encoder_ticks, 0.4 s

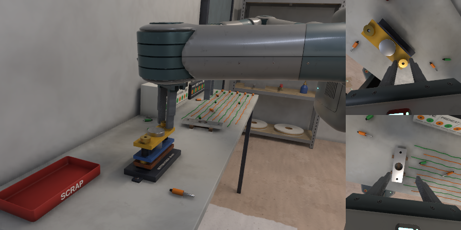R joints 110 67 -112 126 -85 83 -120, 470 -363 945, 0 0 -100, -6 -100 0, 84. L joints 86 15 -86 98 86 -93 127, 571 -12 917, 0 0 -100, 70 -71 0, 41. Torso joints 672. Base. Camera 381 786 1194, 20 -94 -29, -97 -22 6
3305,2813,776,3480,1076,2996,685,84,3028,2219,1066,3164,3030,988,3498,41,672,0,0,2048

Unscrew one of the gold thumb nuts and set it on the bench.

3306,2813,776,3480,1078,2997,685,84,3039,2221,1053,3164,3041,1001,2819,41,670,0,0,2048
